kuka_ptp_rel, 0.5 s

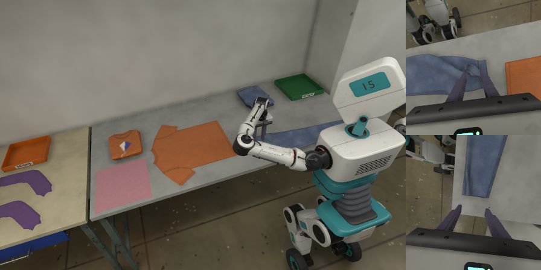R joints 116 74 -93 109 -75 108 -53, 381 -378 922, 0 0 -100, 100 1 0, 71. L joints 126 63 -112 112 108 -94 44, 403 308 889, 0 0 -100, 4 100 0, 41. Torso joints 212. Base. Camera -563 867 1936, 72 -17 -67, -29 -95 -8

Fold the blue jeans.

L: PTP_REL {A1 -0.65, A2 0.92, A3 0.37, A4 3.96, A5 -0.63, A6 1.01, A7 -11.89}
L: GRIP(37.5)
